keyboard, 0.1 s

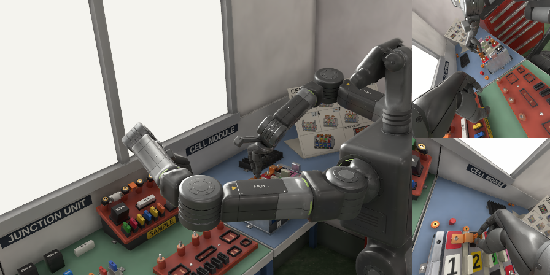R 111 736 1300, -1 100 -1, -26 0 97, 1, tips 15 35 124, 16 57 125, 6 44 75, -10 41 66, -22 39 59. L -132 670 1123, 0 100 0, -71 0 -70, 24, tips 15 -19 124, 15 -74 126, 6 -43 74, -10 -40 66, -22 -39 59. Base. Camera 1724, -3 41 91, 100 8 0

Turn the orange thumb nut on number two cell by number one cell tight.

R> r1 e12 z4
